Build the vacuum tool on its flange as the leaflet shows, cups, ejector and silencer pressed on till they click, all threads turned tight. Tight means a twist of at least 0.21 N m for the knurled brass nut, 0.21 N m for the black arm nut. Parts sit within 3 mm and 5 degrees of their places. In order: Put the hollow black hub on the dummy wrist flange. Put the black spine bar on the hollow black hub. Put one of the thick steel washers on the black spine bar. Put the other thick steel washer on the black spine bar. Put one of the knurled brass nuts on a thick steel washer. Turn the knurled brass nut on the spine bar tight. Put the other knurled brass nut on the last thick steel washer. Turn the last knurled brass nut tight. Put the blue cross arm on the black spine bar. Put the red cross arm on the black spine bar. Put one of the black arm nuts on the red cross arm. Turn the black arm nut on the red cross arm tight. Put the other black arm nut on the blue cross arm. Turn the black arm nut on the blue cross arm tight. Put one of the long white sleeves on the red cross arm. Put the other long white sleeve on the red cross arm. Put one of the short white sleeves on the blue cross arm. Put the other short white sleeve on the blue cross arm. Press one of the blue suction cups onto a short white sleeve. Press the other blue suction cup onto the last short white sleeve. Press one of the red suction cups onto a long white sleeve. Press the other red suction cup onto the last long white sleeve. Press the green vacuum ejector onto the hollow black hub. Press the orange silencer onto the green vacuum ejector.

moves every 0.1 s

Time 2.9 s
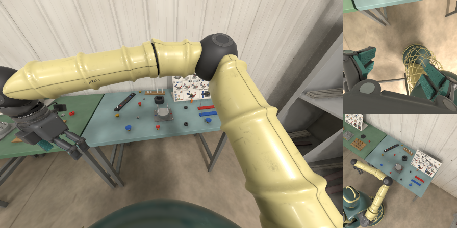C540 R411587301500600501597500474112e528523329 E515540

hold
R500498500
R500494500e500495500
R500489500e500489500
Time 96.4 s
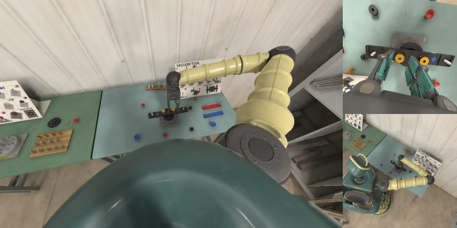C557 R502660369499600500400499496041e620575366 E467557

hold
hold
B499500495
B495500480
R501499499 B489500464
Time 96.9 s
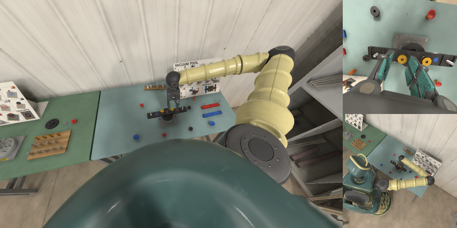C557 R503660368500600500400500496041e621575366 E467557

R504498498 B486501454
R503498497 B485501454
B488500462
B493500479
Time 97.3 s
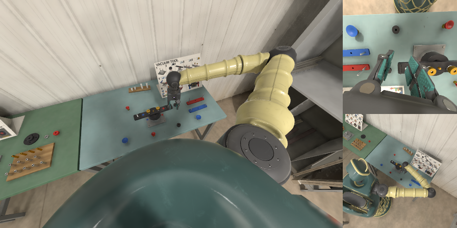C557 R502660369498600501400499496041e619575367 E467557

hold
R496501501
hold
R501499499
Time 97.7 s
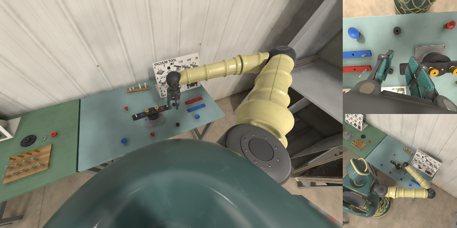C557 R503660369499600500400499496041e620575366 E467557

hold
hold
hold
hold
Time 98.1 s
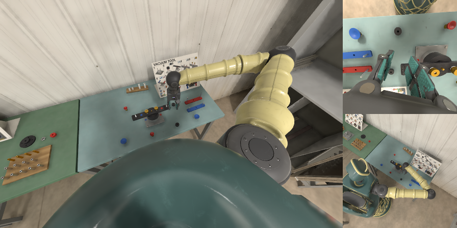C557 R503660369499600500400499496041e620575366 E467557

hold
hold
R502495501500497500500
R507491503500492500500
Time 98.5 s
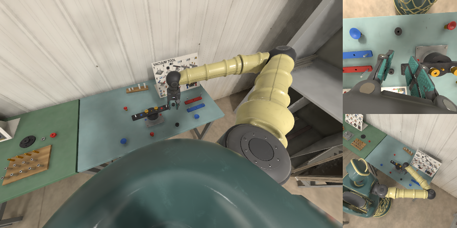C557 R503659369499600500400499495041e620575366 E467557

R517492508500481500500
R526497512500471500500
R532503516500464500500
R535507516500461500513
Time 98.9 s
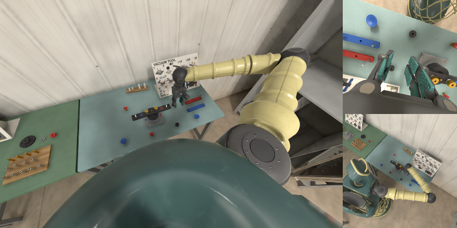C557 R513658374499600500410499457041e629574358 E467557

R536511517500460500500
R537513517501459500500
R537515517501458500500
R536516517501459499500
